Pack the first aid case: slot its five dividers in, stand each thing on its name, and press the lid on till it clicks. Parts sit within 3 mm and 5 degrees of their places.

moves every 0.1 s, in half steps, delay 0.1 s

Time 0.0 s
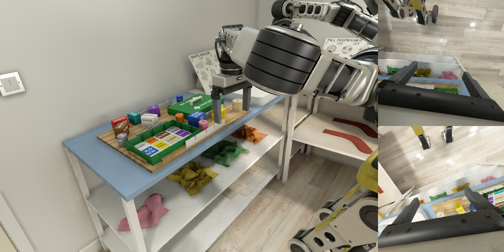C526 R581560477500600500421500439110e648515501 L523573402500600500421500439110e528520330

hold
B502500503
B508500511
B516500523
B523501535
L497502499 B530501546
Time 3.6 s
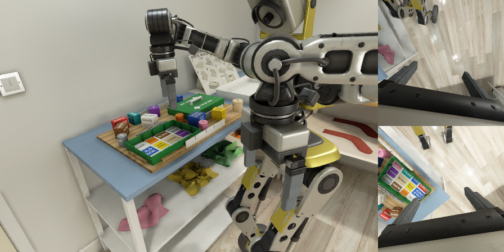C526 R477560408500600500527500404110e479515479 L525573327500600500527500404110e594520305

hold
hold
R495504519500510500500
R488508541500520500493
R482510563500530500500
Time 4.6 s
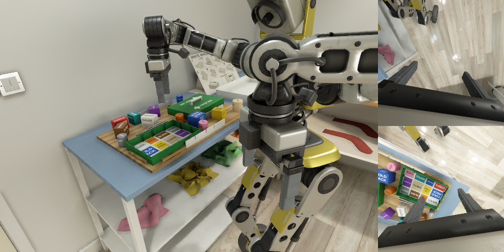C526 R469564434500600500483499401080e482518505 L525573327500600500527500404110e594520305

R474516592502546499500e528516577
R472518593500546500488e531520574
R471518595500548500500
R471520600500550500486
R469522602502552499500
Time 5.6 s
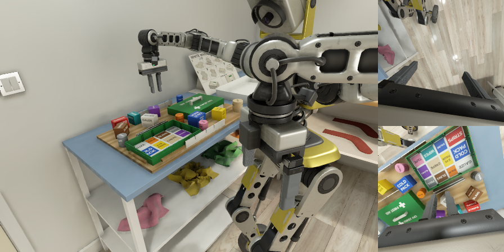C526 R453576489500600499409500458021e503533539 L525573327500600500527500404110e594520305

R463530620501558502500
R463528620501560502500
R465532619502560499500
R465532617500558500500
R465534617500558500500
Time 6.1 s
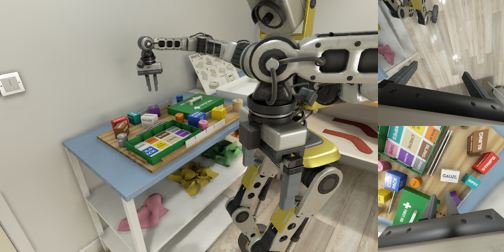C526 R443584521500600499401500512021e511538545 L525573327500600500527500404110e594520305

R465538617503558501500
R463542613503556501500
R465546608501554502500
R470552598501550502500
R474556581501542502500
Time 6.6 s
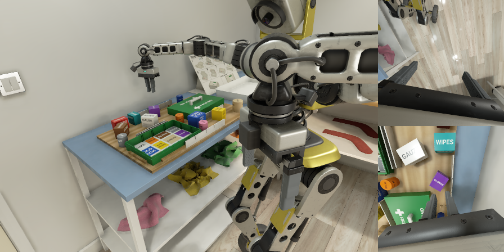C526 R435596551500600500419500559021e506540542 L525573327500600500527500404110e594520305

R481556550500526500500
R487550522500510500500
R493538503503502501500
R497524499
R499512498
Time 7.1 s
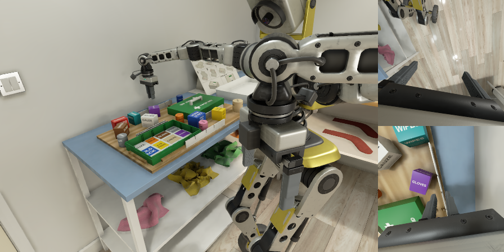C526 R432607558500600500427500569021e501543539 L525573327500600500527500404110e594520305

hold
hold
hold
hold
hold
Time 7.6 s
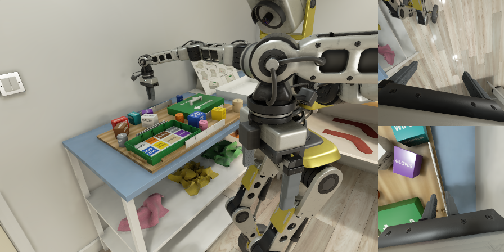C526 R432608558500600500427500569021e501543539 L525573327500600500527500404110e594520305

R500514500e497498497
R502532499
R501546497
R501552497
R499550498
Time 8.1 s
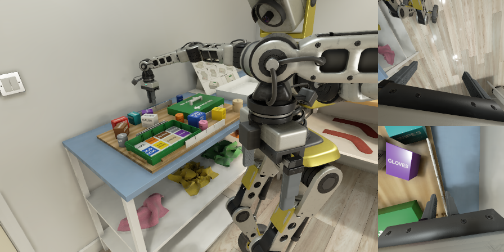C526 R432616558500600500427500569021e500546538 L525573327500600500527500404110e594519305

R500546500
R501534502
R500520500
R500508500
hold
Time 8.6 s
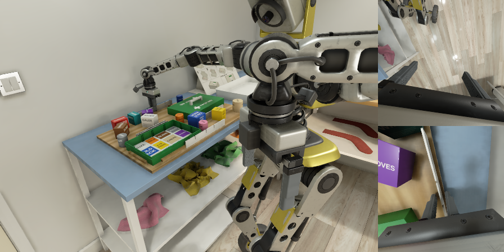C526 R432624558500600500427500569021e498549536 L525573327500600500527500404110e594519305

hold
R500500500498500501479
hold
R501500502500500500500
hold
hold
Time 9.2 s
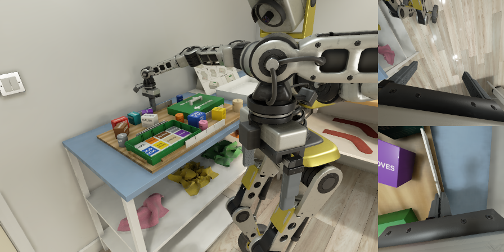C526 R432624558500600500427500569002e498549536 L525573327500600500527500404110e594519305

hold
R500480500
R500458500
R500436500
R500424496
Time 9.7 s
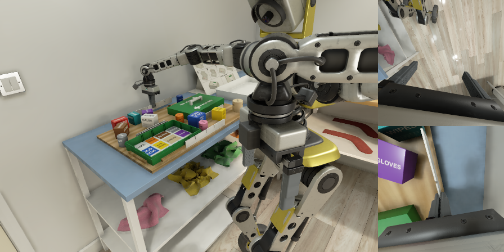C526 R432616558500600500427500569002e500546538 L525573327500600500527500404110e594519305

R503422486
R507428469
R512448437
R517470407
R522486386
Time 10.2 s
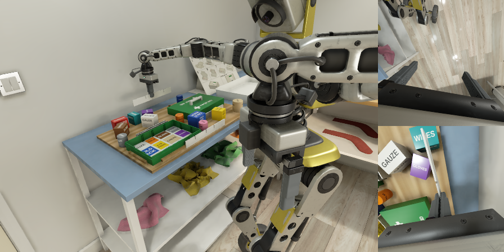C526 R435600546499600500427499569002e507541543 L525573327500600500527500404110e594519305

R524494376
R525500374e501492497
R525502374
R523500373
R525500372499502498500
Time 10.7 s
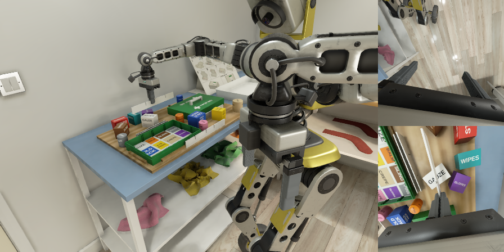C526 R441599513499600501427499569002e507539543 L525573327500600500527500404110e594520305

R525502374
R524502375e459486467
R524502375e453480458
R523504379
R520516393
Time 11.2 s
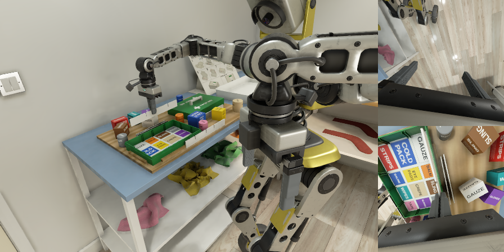C526 R448600479500600501428499569002e495536533 L525573327500600500527500404110e594520305

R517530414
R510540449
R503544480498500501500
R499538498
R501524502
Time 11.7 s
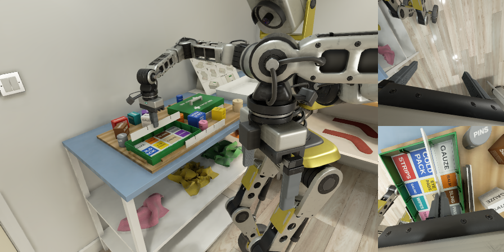C526 R450610467500600500428500569002e489538526 L525573327500600500527500404110e594520305

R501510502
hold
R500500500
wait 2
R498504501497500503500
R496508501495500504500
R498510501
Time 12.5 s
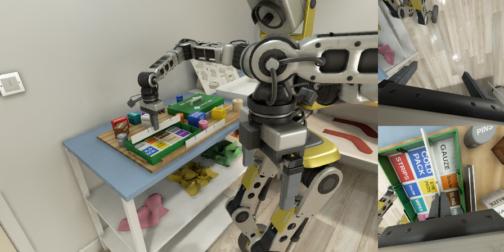C526 R450612467498600499428500569002e489539527 L525573327500600500527500404110e594520305

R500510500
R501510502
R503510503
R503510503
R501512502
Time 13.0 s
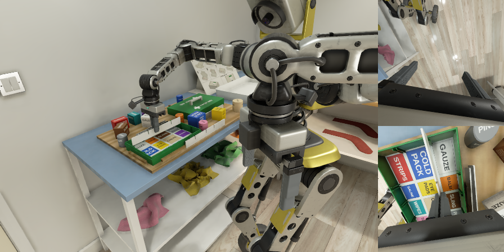C526 R450614468498600498428500569002e490540527 L525573327500600500527500404110e594520305

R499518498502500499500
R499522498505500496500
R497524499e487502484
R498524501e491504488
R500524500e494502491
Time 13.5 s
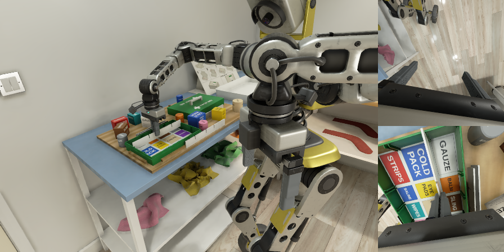C526 R450620467500600500428500569002e488542524 L525573327500600500527500404110e594519305

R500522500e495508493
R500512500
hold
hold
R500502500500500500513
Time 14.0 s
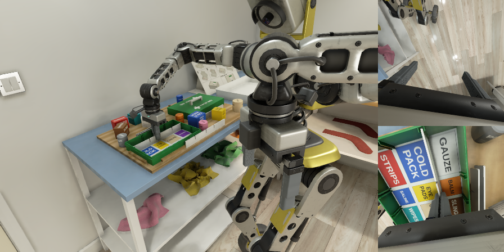C526 R450623467500600500428500569002e487542524 L525573327500600500527500404110e594520305

hold
hold
hold
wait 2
R500480500
R500456500
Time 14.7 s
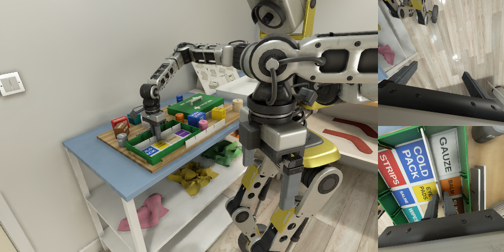C526 R450622467500600500428500569015e487542524 L525573327500600500527500404110e594520305

R500436500
R500430500
R500436500
R500450500
R500472500
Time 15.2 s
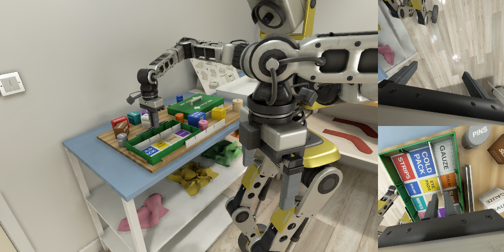C526 R450606467499600500428500569015e490537526 L525573327500600500527500404110e594520305

hold
hold
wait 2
B499500501
B494500511
B484500528
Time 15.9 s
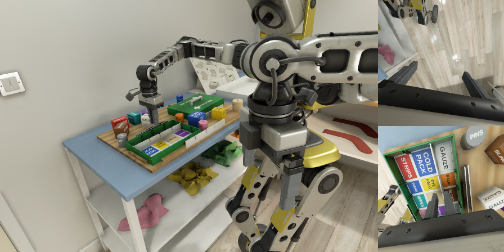C526 R450605466500600500427500569015e489537526 L527573327500600500528500404110e596520305

B475499545
R503498497 L506498500 B469498555
B469498554
B475499543
B486500525
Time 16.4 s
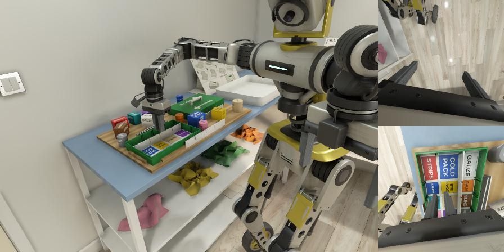C526 R460605449500600500416500555015e487537514 L560573325500600500545500411110e631520316

R498502501 L496502500 B496500504
R497502503 B501500484
B502500466
L498498501 B501500451
R501500502 L498500501 B500500440
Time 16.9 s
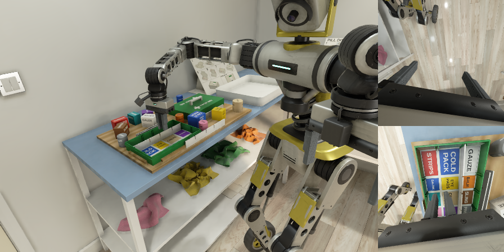C526 R462605459500600500421500561015e494537522 L552573328500600500538500408110e623519314

B500500433
R501500502 B500500432
B500500436
L500500500 B499500444
B500500456
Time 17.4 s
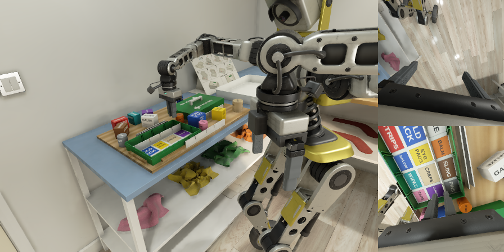C526 R471605489500600500437500578015e517537542 L527573340500600500515500401110e593519310

B500500472
R499500498
R499500496 L501500497
hold
hold
